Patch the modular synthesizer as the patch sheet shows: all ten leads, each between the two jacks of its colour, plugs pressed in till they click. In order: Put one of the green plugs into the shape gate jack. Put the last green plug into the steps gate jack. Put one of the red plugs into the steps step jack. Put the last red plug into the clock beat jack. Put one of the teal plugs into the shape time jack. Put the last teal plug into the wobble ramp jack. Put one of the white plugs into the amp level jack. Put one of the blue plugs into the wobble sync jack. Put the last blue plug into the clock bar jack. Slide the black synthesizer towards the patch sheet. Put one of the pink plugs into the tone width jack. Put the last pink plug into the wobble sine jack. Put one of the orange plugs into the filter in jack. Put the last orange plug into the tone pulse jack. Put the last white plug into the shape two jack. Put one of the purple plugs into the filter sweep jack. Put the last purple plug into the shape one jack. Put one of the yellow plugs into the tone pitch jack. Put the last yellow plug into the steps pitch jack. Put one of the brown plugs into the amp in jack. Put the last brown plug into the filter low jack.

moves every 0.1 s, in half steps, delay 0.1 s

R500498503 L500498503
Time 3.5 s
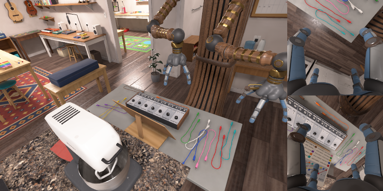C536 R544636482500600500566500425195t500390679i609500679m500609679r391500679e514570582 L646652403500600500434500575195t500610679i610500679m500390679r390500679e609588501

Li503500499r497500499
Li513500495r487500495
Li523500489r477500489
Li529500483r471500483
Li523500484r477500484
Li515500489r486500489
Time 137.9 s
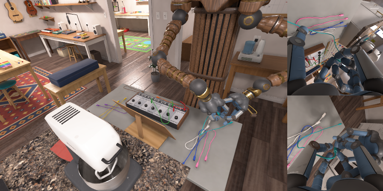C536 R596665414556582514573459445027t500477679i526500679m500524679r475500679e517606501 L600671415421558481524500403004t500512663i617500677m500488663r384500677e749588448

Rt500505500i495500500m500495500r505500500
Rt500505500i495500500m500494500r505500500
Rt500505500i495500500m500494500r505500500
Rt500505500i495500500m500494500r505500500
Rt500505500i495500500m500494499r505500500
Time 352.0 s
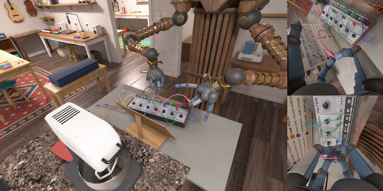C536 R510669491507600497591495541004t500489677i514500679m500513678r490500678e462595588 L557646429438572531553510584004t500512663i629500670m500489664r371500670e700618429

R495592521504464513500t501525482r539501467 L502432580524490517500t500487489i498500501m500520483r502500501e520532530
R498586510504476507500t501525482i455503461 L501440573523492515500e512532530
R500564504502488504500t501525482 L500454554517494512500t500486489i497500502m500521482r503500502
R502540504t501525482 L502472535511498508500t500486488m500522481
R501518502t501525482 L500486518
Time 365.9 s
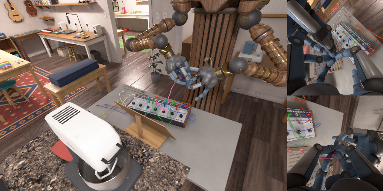C536 R553625448551582473518459411011t500485679i514500680m500516679r486500680e468594555 L556631446427557538546500589003t500511663i615500677m500489663r385500677e704625436

Rt500517490i472500483m500475484r524500483
Rt500522485i463500475m500467477r531500475
Ri465500476m500469479
Rt500520487m501470479r530500477
hold
Rr530500478
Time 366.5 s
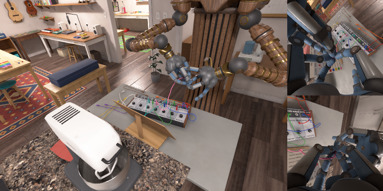C536 R554625448551582473518459411005t500488678i512500679m500512678r488500678e468594555 L556631446427557538546501589003t500511663i615500677m500489663r385500677e704625436

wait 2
Lt500496496i495500502m500516488r505500502
Lt500510506m500486505
Lt500513507m500480511
Rt500523484i462500471m501467475r533500474 Lt500514506
Rt500522485i463500472m501468476r532500475 Lt500503503m500485508
Rt500520487i466500475m501471479r529500478 Lt500496501m500498504r501500500
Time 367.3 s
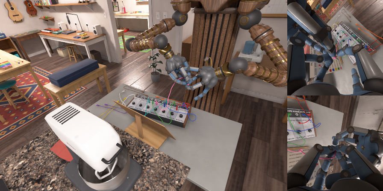C536 R553625448551582473518459411005t500488678i512500679m500512678r488500678e468594555 L556631446427557538546500589034t500525670i611500679m500471673r389500679e705625436

Rr529500479 Lm500504503
Lt500497501
Lt500502504m500503503
Lt500505506
Lt500507506
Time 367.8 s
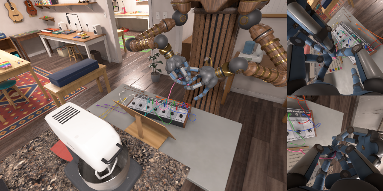C536 R553625448551582473518459411005t500488678i512500679m500512678r488500678e468594555 L556631446427557538546500589029t500521673i610500679m500473678r391500679e705625436

Lt500505504
R498498505 L504498500t500502499i529500485m500501490r470500485
R482498513 L524496490t500504488i534500480m500493488r464500479
R464498522 L547492479t500506486m500493488r470500481
R448498530e487500542 L569490468i513500490m500494492r486500489
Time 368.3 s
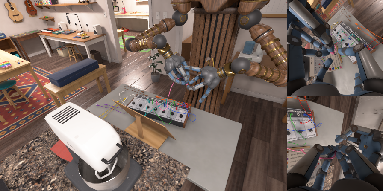C536 R549625450551582473518459411005t500488678i512500679m500512678r488500678e467595558 L562630443427557538546501589039t500529668i640500662m500470668r359500662e709625438

R443500533501498502500t499520487i465500474 L574490465i506500495
R453506519498494505500 L547492479t500499496
R467516501495488509500t499521486i463500472m500469477r530499478 L515496495502500499500t500500499m500500499
R460536486493476517500t499520486i464500473m500470478r529499479
R445552478490466525500t499521486i463500472m501469477r530500478
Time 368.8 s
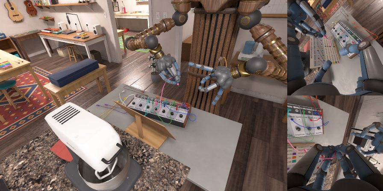C536 R536629453548584475531458415005t500488678i512500679m499512678r488500678e465595564 L572629438427557538546500589044t500531663i646500657m500468663r355500658e716625442

R437562480487458529500t499524483i459500467m501465473r534500474e500486482
R437568491486454531500t499527481i456500463m501462469r538500470e500488487
R455574518488452530500t499528480i455500461m501460467r539500468e500498500
R478576546490452529500t499528480e497504517
R503568570492450529500t499527479
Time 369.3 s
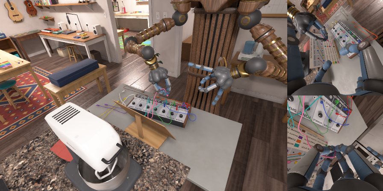C536 R522650454533593483574464443005t500488677i512500679m499512678r488500678e465594564 L572629438427557538546500589044t500532663i646500657m500468663r355500658e716625442

R523556582495450529500t499527479i455500460
R536546587496448529500t499527479
R542542589499448525500t499525482i457500464m501462470r536499472e493484512
R544546588501448524500t499520487i463500472m501469478r529499479e495484503
R542550584503448523500t498519488i465500474m501471480r528499481e497484490
